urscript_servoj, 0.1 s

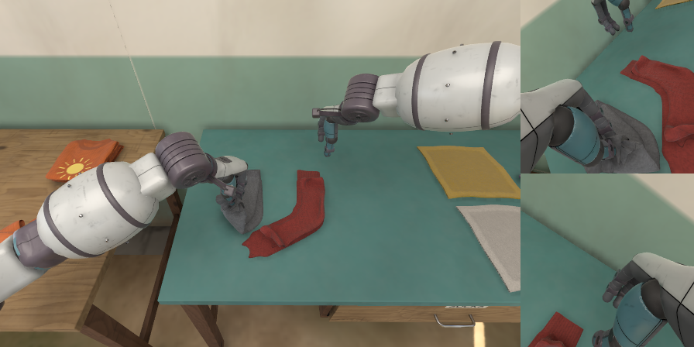R joints 123 43 -122 98 56 -47 75, 820 -207 947, 0 0 -100, 100 -1 0, 49, tips 21 23 153, 30 93 155, 5 93 154. L joints 61 41 -51 120 38 -76 34, 636 72 909, -1 -1 -100, -89 45 0, 0, tips 21 -47 154, 30 -67 155, 6 -65 155. Torso joints 492. Base. Head 0 46. Camera 189 0 1459, 70 0 -72, 0 -100 0
servoj([2.1440, 0.7513, -2.1325, 1.7018, 0.9717, -0.8225, 1.3048]) # right
rq_move(149) # right
set_thumb([0.021, 0.023, 0.153]) # right
set_index([0.030, 0.093, 0.155]) # right
set_middle([0.005, 0.093, 0.154]) # right
servoj([1.0618, 0.7192, -0.8969, 2.1006, 0.6632, -1.3272, 0.5977]) # left
rq_move(255) # left
set_thumb([0.021, -0.047, 0.154]) # left
set_index([0.030, -0.067, 0.155]) # left
set_middle([0.006, -0.065, 0.155]) # left
set_torso([0.492])
set_base([0.000, 0.000, 0.0000])
set_head([0.0010, 0.7975])

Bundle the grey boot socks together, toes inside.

servoj([2.1402, 0.7503, -2.1333, 1.7001, 0.9707, -0.8204, 1.3058]) # right
set_thumb([0.022, 0.023, 0.153]) # right
set_middle([0.006, 0.093, 0.154]) # right
servoj([1.0727, 0.6897, -0.9146, 2.0780, 0.6170, -1.3545, 0.6553]) # left
set_thumb([0.023, -0.069, 0.146]) # left
set_index([0.029, -0.053, 0.149]) # left
set_middle([0.006, -0.058, 0.151]) # left
set_base([0.000, 0.000, 0.0001])
